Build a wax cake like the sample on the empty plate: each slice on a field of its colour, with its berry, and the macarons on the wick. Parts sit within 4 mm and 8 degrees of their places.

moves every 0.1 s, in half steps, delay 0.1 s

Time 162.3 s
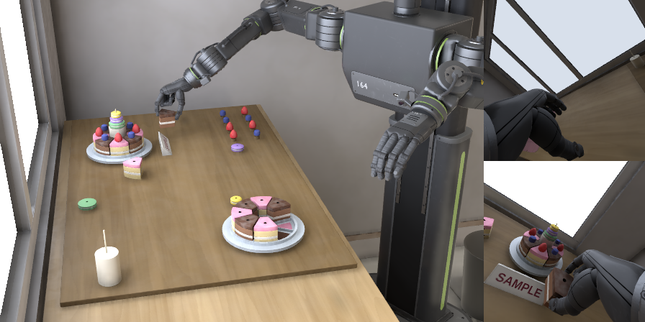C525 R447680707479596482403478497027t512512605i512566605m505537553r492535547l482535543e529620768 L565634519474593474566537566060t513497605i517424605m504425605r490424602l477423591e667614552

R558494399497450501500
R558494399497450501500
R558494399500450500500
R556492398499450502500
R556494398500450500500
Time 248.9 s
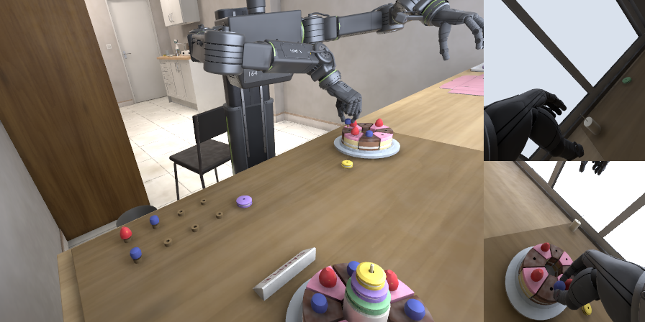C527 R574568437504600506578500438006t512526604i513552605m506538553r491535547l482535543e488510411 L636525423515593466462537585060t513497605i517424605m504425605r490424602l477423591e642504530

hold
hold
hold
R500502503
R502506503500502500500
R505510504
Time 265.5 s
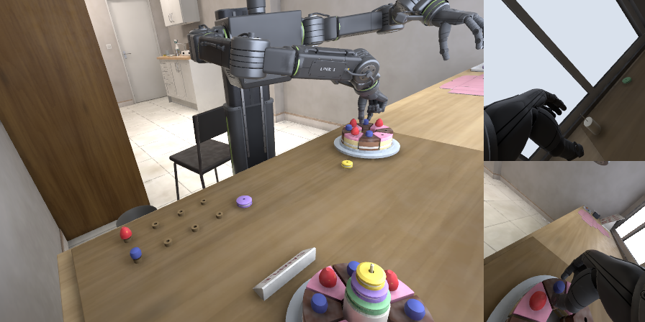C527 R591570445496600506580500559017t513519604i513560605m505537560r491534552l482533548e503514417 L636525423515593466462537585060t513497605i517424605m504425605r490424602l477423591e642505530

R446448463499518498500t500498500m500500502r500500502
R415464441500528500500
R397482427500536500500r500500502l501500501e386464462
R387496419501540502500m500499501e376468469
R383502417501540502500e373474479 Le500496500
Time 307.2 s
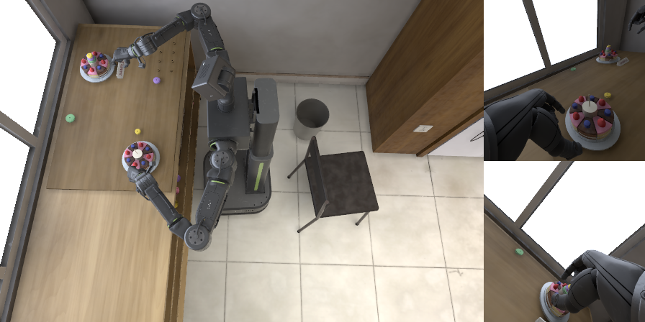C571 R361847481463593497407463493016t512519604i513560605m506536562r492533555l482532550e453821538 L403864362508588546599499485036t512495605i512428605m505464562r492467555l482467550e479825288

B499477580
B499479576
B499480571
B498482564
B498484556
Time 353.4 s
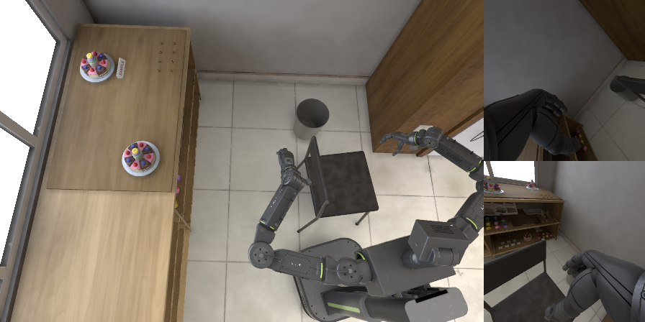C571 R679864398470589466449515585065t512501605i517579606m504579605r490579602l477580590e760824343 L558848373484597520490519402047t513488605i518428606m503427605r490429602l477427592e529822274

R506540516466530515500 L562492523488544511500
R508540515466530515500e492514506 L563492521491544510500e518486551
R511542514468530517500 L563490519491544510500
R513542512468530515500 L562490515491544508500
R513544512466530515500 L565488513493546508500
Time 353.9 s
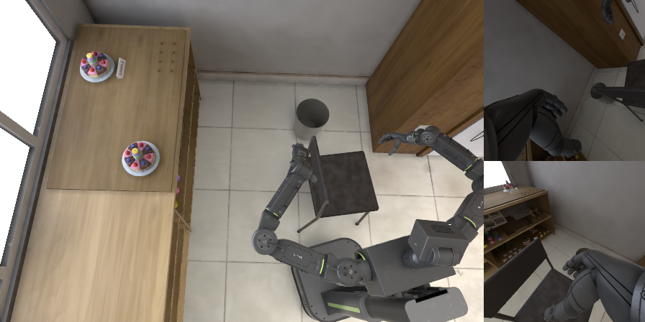C571 R680874402449572453467534588066t512500604i517579606m504579605r490579602l477580590e759828344 L572847378481597517455507411050t513492605i518429606m503429605r490429602l477427592e533819288

R514544510466530515500 L566486511496546507500
R516546509466530515500 L566486511496546507500
R519550508467530513500 L566484509496546505500
R520550508467530513500 L567484508498546506500
R521550506467530513500 L567482506501546504500
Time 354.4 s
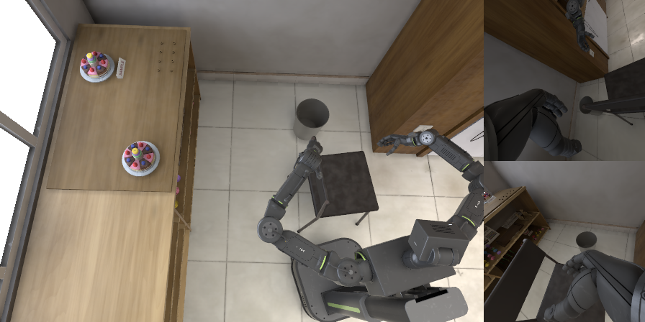C571 R682884404431553450482554582066t512500604i517579606m504579605r490579602l477580590e757833344 L587844381482596519427500432050t513492605i518429606m503429605r490429602l477427592e538818298

R524550505469532514500 L567482506501546502500
R527552502469532514500 L568482504502546501500
R529554500467532513500 L566480501502546501500e530496540
R532556497467530513500 L565482499504544501500e530494538
R533556495467532511500 L561480498504542501500
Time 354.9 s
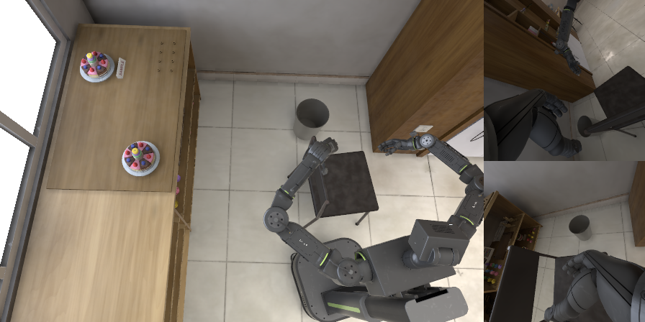C571 R688895406416533458493572569066t512500604i517579606m504579605r490579602l477580590e757839343 L601840383488596525408499461050t513492605i518429606m503429605r490429602l477427592e545817307

R535558494467532511500 L553484497504536499500
R538558493467532511500 L541484496504530499500
R538560491467532511500 L528490496502520499500
R539560487467532511500 L518494497502514499500
R543560484468532509500e501540482 L509496498
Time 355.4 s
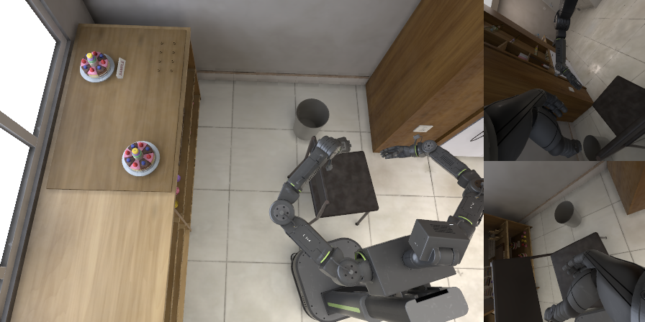C571 R695907405405516473500586550066t512500604i517579606m504579605r490579602l477580590e758845340 L612837383494595530401499483050t513492605i518429606m503429605r490429602l477427592e549817312

R545560482468532509500e501544475
R548562479468534509500e502548471
R549562475468534509500e503544470 L499498496
R552564472468534509500e502546467
R553562468468534509500e502544465
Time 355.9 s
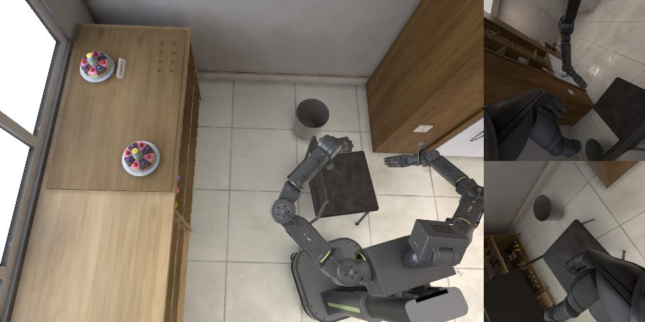C571 R705920402400505495503596527066t512500604i517579606m504579605r490579602l477580590e759855334 L613837383495595531401500485050t513492605i518429606m503429605r490429602l477427592e549817312

R554560466470532510500e500544465
R552558466470532508500e498540464
R545550468475528505500e499536468
R538540472480522504500e498530472
R527526479487516502500e498522479
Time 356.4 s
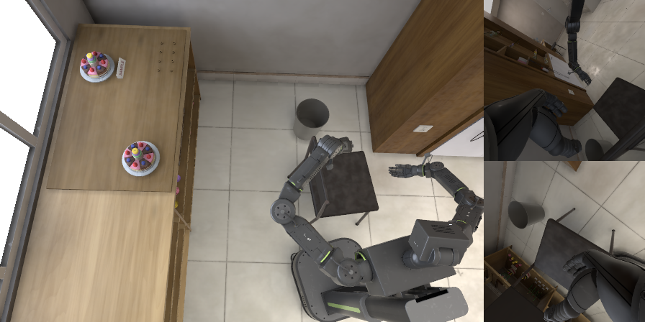C571 R717933396402500517501600505066t512500604i517579606m504579605r490579602l477580590e759863326 L613837383495595531401500485050t513492605i518429606m503429605r490429602l477427592e549817312

R519516487491510502500e498516487
R507508492496506501500
hold
hold
hold
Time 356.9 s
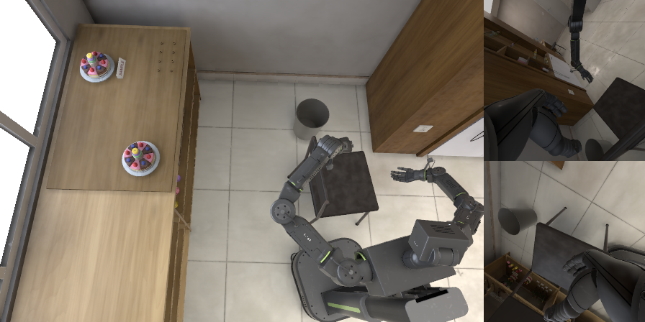C571 R720936394403500524500600500066t512500604i517579606m504579605r490579602l477580590e759865324 L613837383495595531401500485050t513492605i518429606m503429605r490429602l477427592e549817312

hold
hold
R499496498
R497496497 L497500497
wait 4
R499502498 L499502496
R499512498e497514503 L499512496e500510500
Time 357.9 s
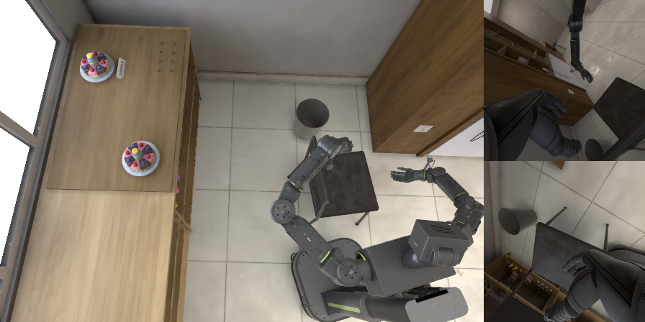C571 R720936394403500524500600500066t512500604i517579606m504579605r490579602l477580590e759865324 L612837383495595531401500485050t513492605i518429606m503429605r490429602l477427592e549817312

R499522498e497526503 L499524498e500522500
R498534499e498540501 L499536498e502536501
R500544500e495548503 L498546499e501546502
R499556498e490558505 L499556498e500554500
R501556498e490556505 L499556498e500554500
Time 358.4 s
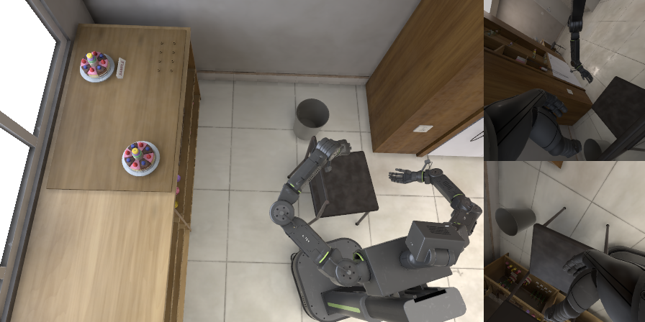C571 R719944394403500524500600500066t512500604i517579606m504579605r490579602l477580590e758873325 L612845383495595531401500485050t513492605i518429606m503429605r490429602l477427592e549825312

R499552498e493554504 L497552497e500552500
R499548498e495550503 L497548497e502550501
R499544498e498548501 L499546498e502548501
R501544498e499548502 L499544496e501546502
R501546498e499550502 L499546498e501548502
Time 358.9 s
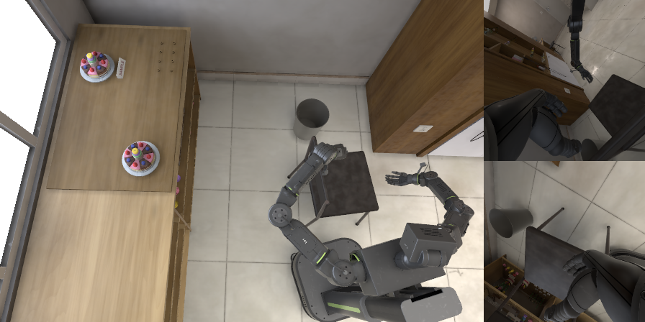C571 R719955394403500524500600500066t512500604i517579606m504579605r490579602l477580590e757883325 L612856383495595531401500485050t513492605i518429606m503429605r490429602l477427592e549835312

R501546498e499550502 L499546498e501550502
R499546498e499550502 L499548498e501550502
R498544499e499548502 L499546498e501548502
R498548499e497552503 L499550498e502550501
R498548499e498552501 L499548498e502550501
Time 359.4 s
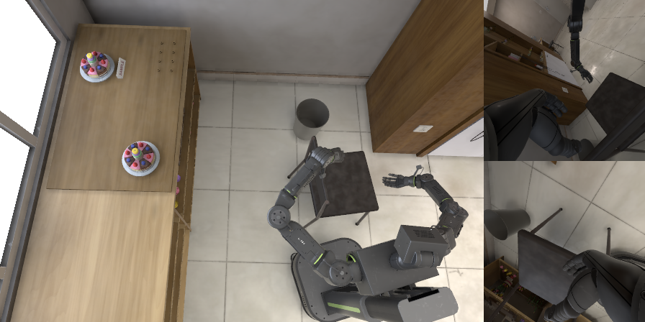C571 R720966394403500524500600500066t512500604i517579606m504579605r490579602l477580590e758894325 L612867383495595531401500485050t513492605i518429606m503429605r490429602l477427592e549846312

R499548498e499552502 L499548498e501550502
R499548498e499552502 L499548498e501552502
R501550498e498552501 L499550496e501552502
R499548498e499552502 L499550498e501552502
R499548498e499552502 L499550498e502552501
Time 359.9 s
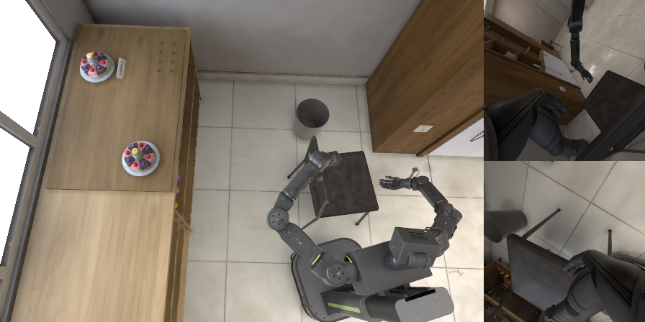C571 R719977394403500524500600500066t512500604i517579606m504579605r490579602l477580590e758905325 L612878383495595531401500485050t513492605i518429606m503429605r490429602l477427592e549857312

R499546498e500550500 L499548498e501550502
R501546498e499550502 L499548498e501550502
R500546500e498550501 L499548498e501550502
R500548500e497552503 L499550498e501550502
R498548499e498552501 L499548498e501550502
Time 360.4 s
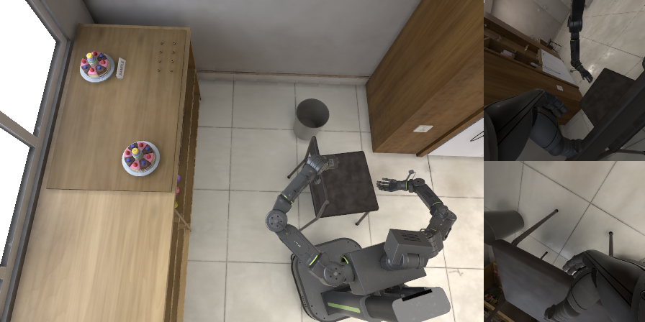C571 R720988394403500524500600500066t512500604i517579606m504579605r490579602l477580590e758916325 L612889383495595531401500485050t513492605i518429606m503429605r490429602l477427592e549868312

R499548498e499552502 L499548498e501550502
R499544498e502548501 L499544498e501550502
R501536498e507542498 L499538498e503544503
R501526498e507532498 L499526498e503534503
Re504518499
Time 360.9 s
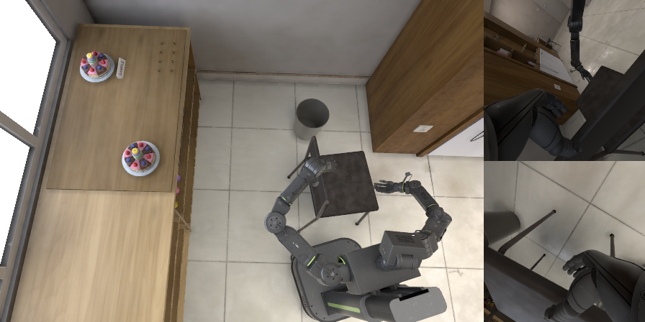C571 R719997394403500524500600500066t512500604i517579606m504579605r490579602l477580590e759925324 L612898383495595530401500485050t513492605i518429606m503429605r490429602l477427592e549877312

hold
hold
hold
R480500504t500502500m500498500r499498500l500499501 L500522500t500498500i500501500m500502500r500501500l500502500
R462500509t500505500i500496500m500495500r499495500l500496502 L501544502t500495500i500504500m500505500r500505500l500505500
R439500515 L501568504500502500500i500504500
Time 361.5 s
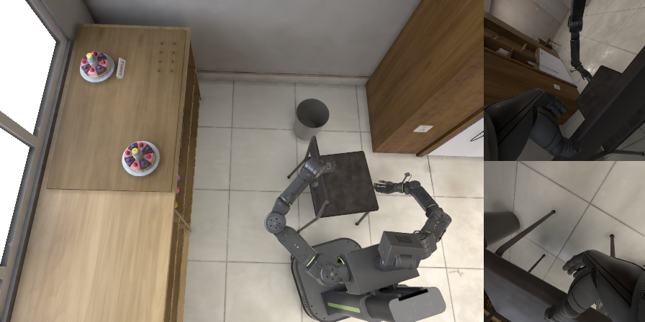C571 R718998395403500524500600500065t512501604i517579606m504578605r490578602l477579590e758926325 L612900383495595531401500485048t513491605i518430606m503430605r490429602l477429592e549880312

R430500519t500505500m500495500r500495500l500497501 L500580506t500495500i500504500m500505500r500505500l500504500
R430498517i500496500l500497501 L500578506t500496500m500501500r500503500
R442498514t500504500i500499500m500499500 L501566504t501481496i500510498m500505499l500502500
R459498511t501518499i500491500m500495500 L499546502t500498500i500502500m500501500l500501500
R473498506t500501500i500501500m500499500 L500530500t500503500
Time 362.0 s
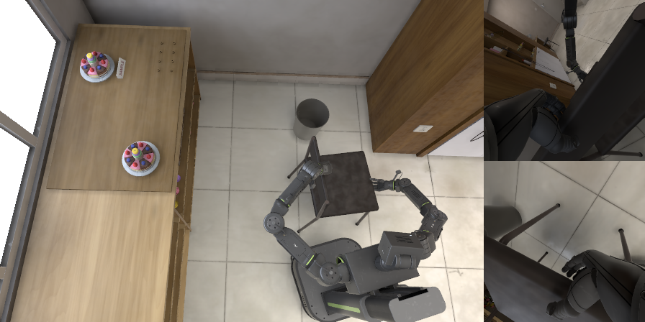C571 R705998398403500524500600500052t512508605i517573606m504573605r489573602l477573592e755928327 L613915385496595530401500486028t513478603i517439605m503437605r490435603l477434592e549888312

R485498502t500496500i500499500 L500516500t499509501
R494498500l500501499 Lt500505500i500499500
Rl501498500 Lt500501500
Rt500503500i500499500m500497500r500497500l500503499 Lt500497500i500504500m500503500r500504500l500502500
Rt500505500i500496500m500495500r500495500 Lt500495500i500505500m500505500r500506500l500505500
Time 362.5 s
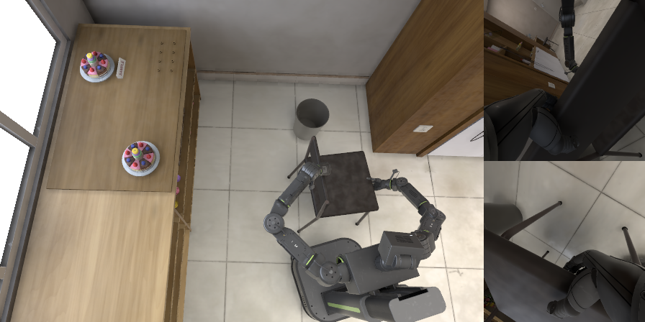C571 R702998399403500523500600500052t512507605i517571606m504571605r489572602l478571593e754929328 L613918385495595531401500486036t513485604i518437605m503436605r490435603l477434592e549889312

Rr500495500 Li500505500
Rt500504500i500496500m500495500r500495500 Lt500496500i500506500m500505500r500506500l500505500
Rt500504500i500495500m500495500r500495500 Lt500497500i500505500m500505500r500506500l500505500
Rt500504500i500495500m500495500r500495500 Lt500497500i500505500m500505500r500506500l500505500
Rt500504500i500494500m500495500r500495500 Lt500497500i500506500m500505500r500506500l500505500
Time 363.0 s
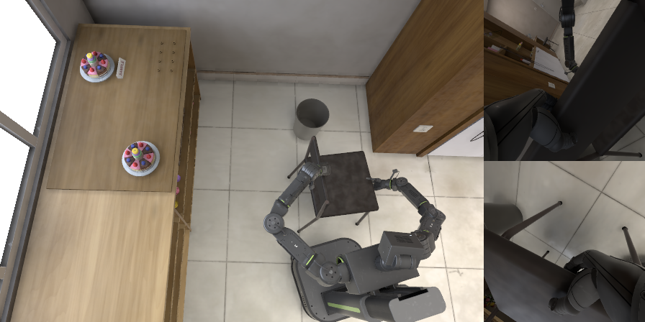C571 R702998399403500524500600500038t513514605i517565606m504564605r489565602l477575592e754929328 L613918385495595531401500486022t513479604i517445605m503444605r490445603l477442592e549889312

Rt500504500i500494500m500495500r500495500 Lt500496500i500506500m500505500r500506500l500505500
Rt500504500i500493500m500498500r500495500 Lt500496500i500501500m500505500r500506499l500505500
Rt500501500i500498500m500499500r500494500 Lt500493498i500506498m500502499r500503499l500507500
Rt501518495i500490497m500495498r500497499l500499500 Lt502476491i499515494m500506497r500505498
Rt503534487i500482494m500490497r500495499 Lt505462480i499523489m501510494r501507497
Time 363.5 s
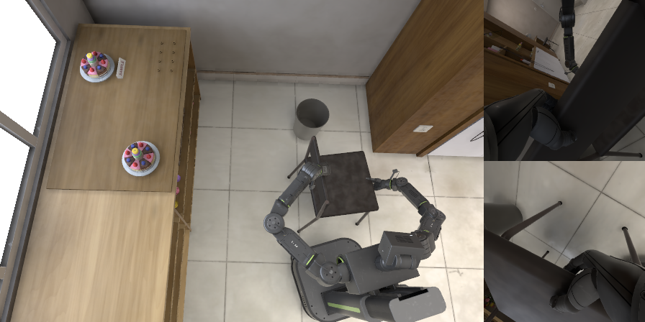C571 R702998399403500524500600500032t513516605i517560606m504561606r489560603l477575592e754929328 L613918385496595531401500486016t513477604i518448606m503448605r489449603l476450592e549889312

Rt505544478i499476490m500487495r501493498l500498500 Lt506459476i499525488m501512494l501503499
Ri499476491l499500500 L497500497500500500500t506459476i499526488r501508497l501504499
Rt506543478i500474490m500486495l499501500 Lm500512495
Rl499502499
hold
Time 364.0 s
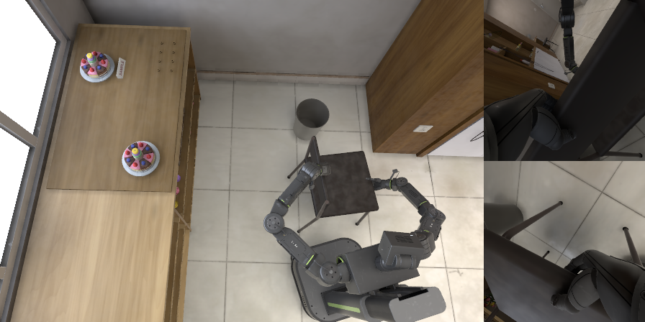C571 R702998399403499523500600501028t513518604i522559605m503559605r490560602l477572593e754929328 L613918385496595531401500487014t513475604i518449606m504449605r489450603l476452592e549889312

Rl500501500
L497498497e501492502
R500486500 L497488497e501484502
R500468500e501470502 L497472497e500468500
R500448500t505544477i491474489l501500500e503452503 L497452497e500454500
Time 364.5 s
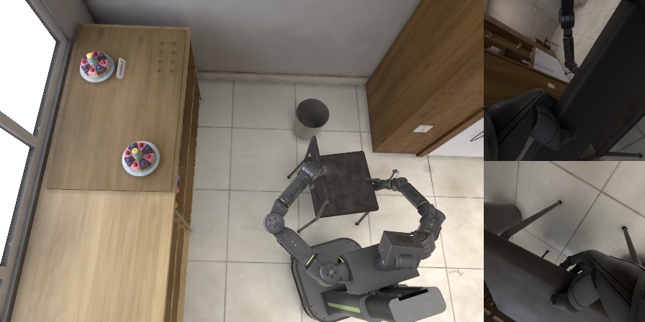C571 R702998399403500523500600500028t514518605i526558605m503559605r490559602l477573592e754929328 L613918385496595530401500487014t513476604i518449606m504449605r489450603l476452592e549888312

R499430502i490475491r500493498l500499500e503440503 L497432495e500442500
R497428497e501440502 L502422492e501438502
R497432497i502472490r500493498e499444504 L503420490e501438502
R497454497e494468505 L500442492e503462503
R498472499e494486505 Le501480502
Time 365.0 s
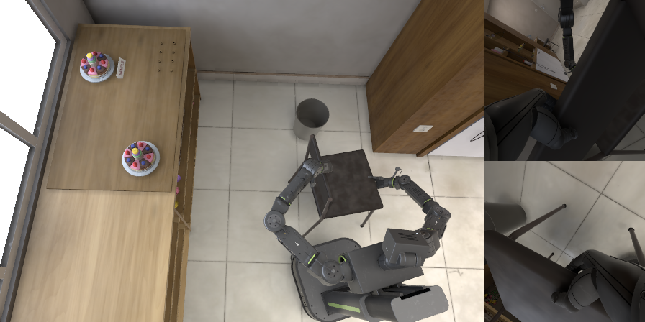C571 R702986399403500523501600501028t514521604i516563606m502562605r489561602l478572593e755916328 L613907385496595530401500487014t516476604i518449606m504450605r490452602l477454592e549875311

Re495500503
hold
hold
L500484492
hold
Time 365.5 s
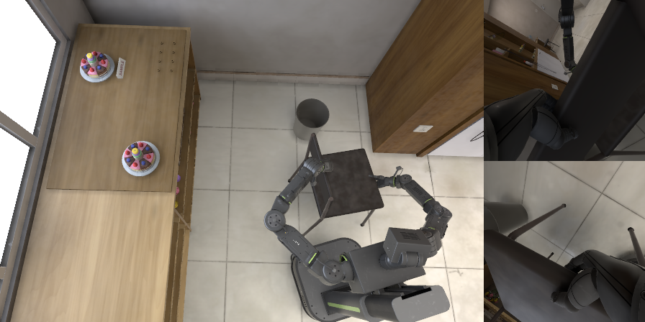C571 R702985399403500523500600501028t514521604i517562606m503562606r489561602l478572593e755916328 L613906385496595530401500487014t516476604i518449606m504450605r490452602l477453592e549875311

B503502500
B509506502
B518512504
B527518506
B536524508
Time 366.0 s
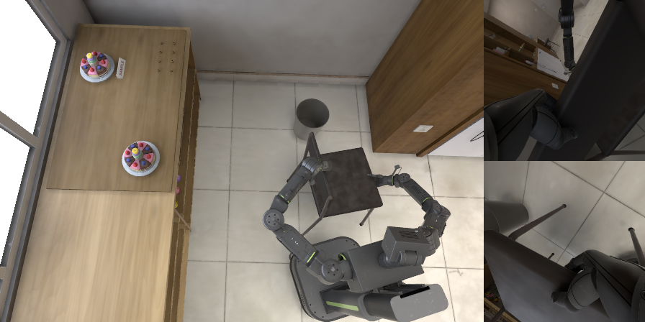C571 R697985403402500522500600501028t514521604i517563606m503562605r489561602l478572593e748916334 L608906388495595530401500486014t516476604i518449606m504450605r490452602l477454592e542876315

B542529509
B548533510
B552535511
B556538513
B558539513
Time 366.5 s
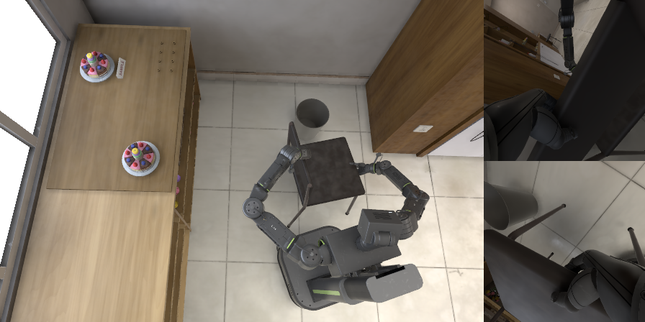C571 R669985423402500519500600501028t514521604i517562606m503562606r489562602l478572592e721916356 L580906405495595530402500483014t516476604i518449606m504450605r490452602l477453592e516875330

B559540513
B558539513
B556538512
B552536511
B547532510
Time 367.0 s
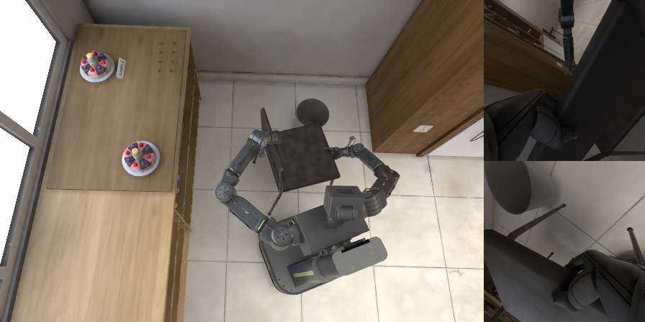C571 R636985444401500515500600501028t514521604i517562606m503562606r489562602l477573592e694916376 L548906422493595530402500478014t516476604i518449606m504450605r490452602l477453592e491875343

Rt504540478r501494499l501499500 B542528509
Rl499500500 B535523508
B527518506
B518513504
B510507502
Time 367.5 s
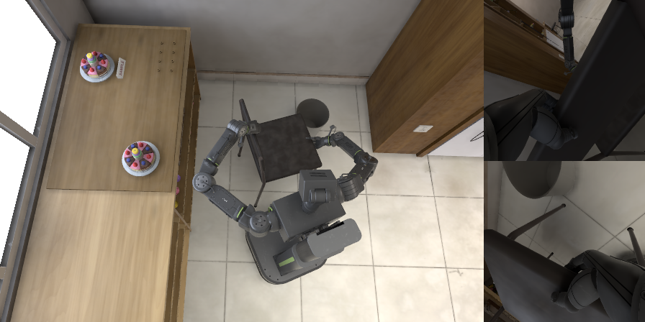C571 R610985459401500511500600501028t514521604i517562606m503562606r490562602l477573592e670916394 L522906435492595529403500475014t516476604i518449606m504450605r490452602l477453592e467875354

hold
hold
hold
hold
hold
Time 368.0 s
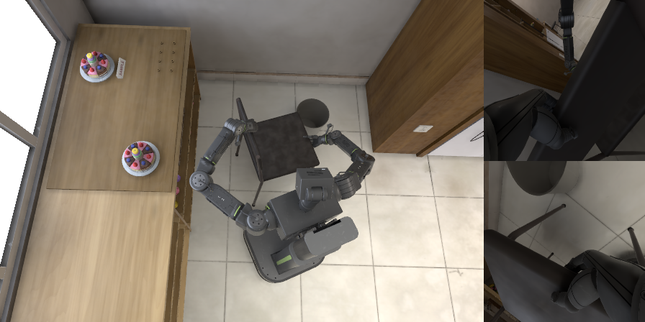C571 R608985460401500511500600501028t514521604i517563606m503562606r490562602l477573592e669916395 L521906435492595530403500475014t516476604i518449606m504450605r490452602l477453592e466875354

hold
hold
hold
R501492498502500501500 L502490492
R504496501 L505494491504498501500
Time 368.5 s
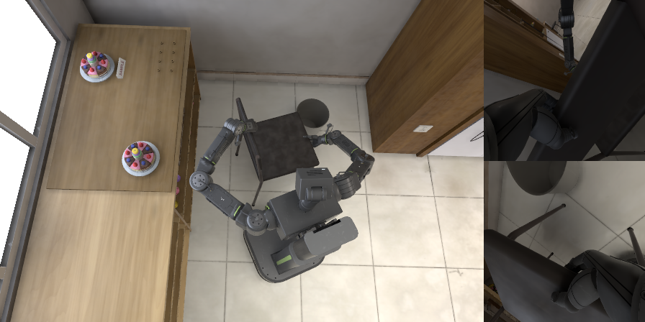C571 R608985460401500511500600501028t514521604i517563606m503562606r490562602l477573592e669916395 L521906435492595530403500475014t516476604i518449606m504450605r490452602l477453592e466875354

R507504506504500501500 L509500490
R508508509504502501500 L514504489506500502500
R508514509506502502500 L514508489506500502500
R508514509 L514512489506500502500
R506516508504502501500 L512514489506498502500
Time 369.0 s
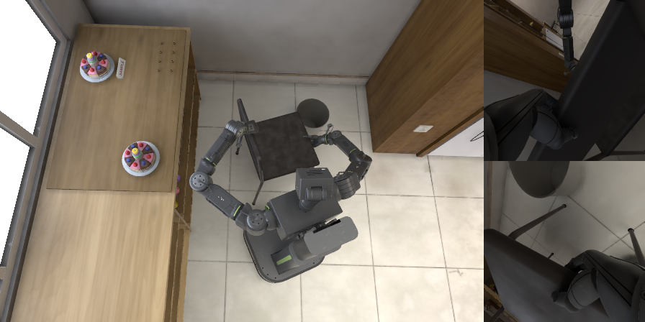C571 R610989462401499511500600505028t514522604i517563606m503562606r490562602l477573592e664919396 L523910435491594532403500475014t516476604i518449606m504450605r490452602l477454592e466878353

R507516506504502501500 L509512490
R503516503 L507510490504498501500
R502514501 L505508491
R501510498 L502506492
R499508498 L502504494
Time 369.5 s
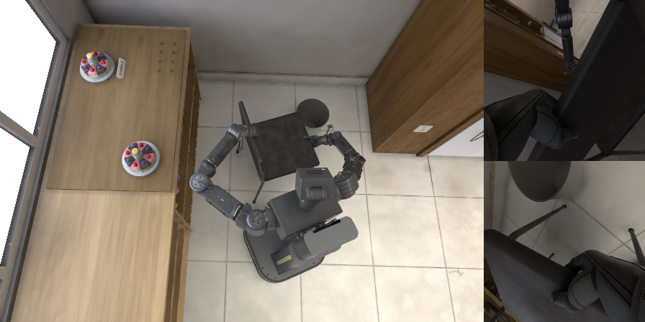C571 R611994463401498511499600507028t514522604i517563606m503562606r490562602l477573592e657923397 L525915434491593534403500475014t516476604i518449606m504450605r490452602l477454592e466880353

R499504498 L502500494
R499502498 L500498492
hold
hold
hold
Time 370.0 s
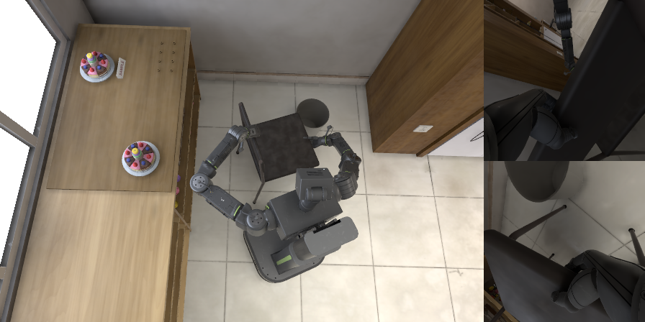C571 R611996463401498511499600507028t514522604i517563606m503562605r490562602l477573592e654924398 L525918434491593535403500475013t516476604i518449606m504450605r490452602l477454592e466881353

hold
R499500498 L499496496
R499504498 L499502496
R499504498
R497508497t502532486i500478493m501488496r500496499 L494512498500500500500t502466483i498520491m500509496r500505498
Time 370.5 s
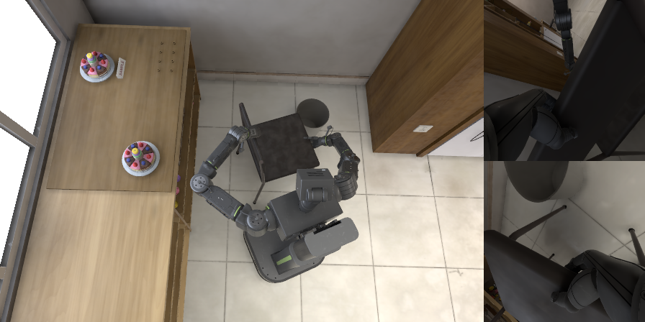C571 R611997463401498511499600507028t514521604i517562606m503561605r490561602l477573592e651924399 L526918434491593535403500475013t516475604i518449606m504450605r490452602l477454592e466882353

Rt500512497i500493499m500496499r500499500 Lt500488497i499507498m500503499r500502499l500501500
Rt500501500i500501500m500501500r500501500l500501500 Lt500501500i499500500m500499500r500499500l500499500
R494504500t500501500i500503501m500503501r500503500l500502499 Lt498502500i496499500m500499500l500498500
Rt501500499i500503500m500503500r500503500l500503499 Lt498502500i499499500m500499500r500498500
Rt501500499i500503500m500503500r500504500l500503499 Lt499503500i499500499m500499499r500499500l500498500
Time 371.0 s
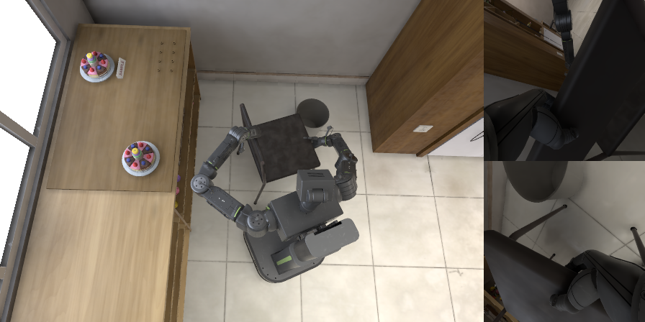C571 R611998464401498511498600507035t514516605i517564606m502563605r489563602l477574592e648925400 L526919434492593536403501476020t516477604i519444607m503446606r489448603l477450592e466883353

Rt500497499i500505499m500506500r500506500l500505499 Lt499505500i499497499m500497499r500495499l499497500
Rt499491500i500508500m500509500r500509500l500509496 Lt498508500i499493498m500491499r501494499l499487499
R499500496500500500500t499491500i500505500m501506500r500506500l500507497 Lt498508500i498491497m500489499r501488498l499485499
R497498497t499495501i501501500m501502500r500502500l500506497 Lt498505500m500490499r501489499l500486499
Rt499500500m501499500 Lt498502500m500496499r501491499l501493500
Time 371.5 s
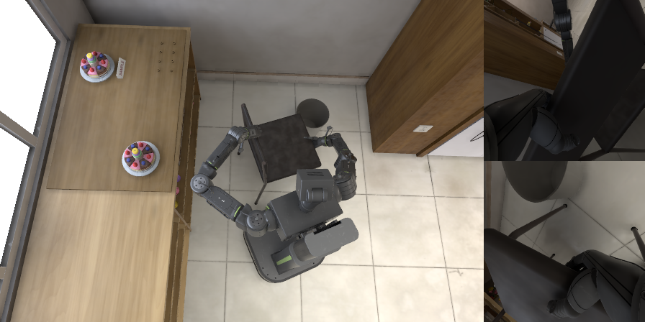C571 R611998463401498511499600507051t513507604i517571606m503571605r489571602l477582589e648925400 L525919434491593535403500475040t514486604i517433604m503433605r490435601l477434591e466883353

Li500501500m500502500r500499500l500499500
Rm500499500 Li501503501m500504501r499503501
Rt500501500 Ll500502500
hold
R501498498t500497500i500503500m500503500r500503500 L499496498t500504500i500497501m500497500r500497500l500497500
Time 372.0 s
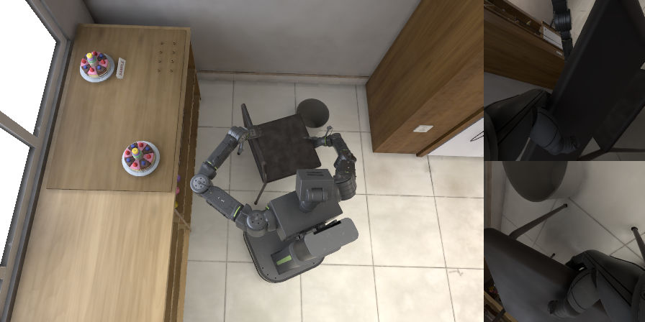C571 R611998463401498511499600507048t513509604i518570606m503570605r489571602l477581589e648925400 L525919434491593535403500475039t513486604i518435605m503435605r489435602l477433591e466883353

R514498496 L499482498t500508500i500491500m500492500r500492500l500492500
R531498493 L499460498
R565498484l499505498 L501424496i500495500e500460506
R594494474l499504498 L502392492i500499500l500499500e498446506
R612490463l499502499 L505372483t500501500e499436504
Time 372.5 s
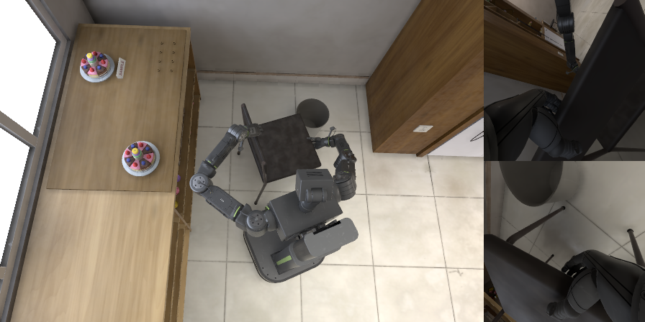C571 R620998461401498511499600507054t513506604i518573606m503573605r489573602l477584588e648924401 L525909434491593535403500475054t513494604i518426605m503427605r489427602l477425591e466877353

R615484451 L509368471e498438499
R604480439l500499501e612484440 L514376454e494442492
R589472433l500499501e634476417 L518392441e492448485
R566470432l500498501e626474415 L520420435e489460480
R549468442l500497501e587474434 L519442437
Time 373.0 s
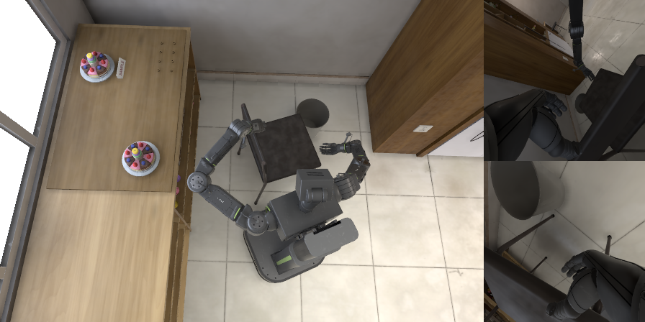C571 R642994449401498512499600507054t513506604i518573606m503573605r489573602l477581589e669921388 L528884424491593535403500475055t513494604i518427605m503427605r489427602l477425591e464865351

R532476457l500497501 L515468450
R517484470l500497501 L511482464
R509492484l500497501
Rl500497501 L501496490
R501496496 L499498496
